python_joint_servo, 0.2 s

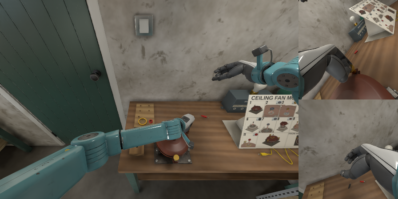R joints 43 57 -18 119 49 -70 91, 554 -284 379, 44 63 -64, 82 -58 0, 34, tips 15 22 124, 24 72 126, 7 71 125. L joints 56 -7 -82 69 10 -41 56, 487 -212 99, 20 -28 -94, -73 60 -33, 0, tips 21 -44 80, 16 -54 126, 6 -44 74. Torso joints 349. Base. Head 0 43. Camera 138 0 630, 73 0 -68, 0 -100 0
right.servo_j([0.746, 1.003, -0.309, 2.086, 0.857, -1.218, 1.587])
right.gripper.move(0.034)
right.move_thumb(0.015, 0.022, 0.124)
right.move_index(0.024, 0.072, 0.126)
right.move_middle(0.007, 0.071, 0.125)
left.servo_j([0.979, -0.119, -1.440, 1.201, 0.171, -0.713, 0.971])
left.gripper.move(0.000)
left.move_thumb(0.021, -0.044, 0.080)
left.move_index(0.016, -0.054, 0.126)
left.move_middle(0.006, -0.044, 0.074)
torso.move(0.349)
base.move(0.000, 0.000, 0.000)
head.move(-0.001, 0.750)

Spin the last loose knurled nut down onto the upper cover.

right.servo_j([0.750, 1.001, -0.311, 2.085, 0.856, -1.220, 1.587])
right.move_thumb(0.015, 0.022, 0.125)
left.servo_j([0.994, -0.103, -1.501, 1.267, 0.142, -0.755, 1.061])
left.move_thumb(0.022, -0.044, 0.080)
left.move_index(0.017, -0.047, 0.124)
left.move_middle(0.006, -0.043, 0.074)
head.move(-0.003, 0.748)
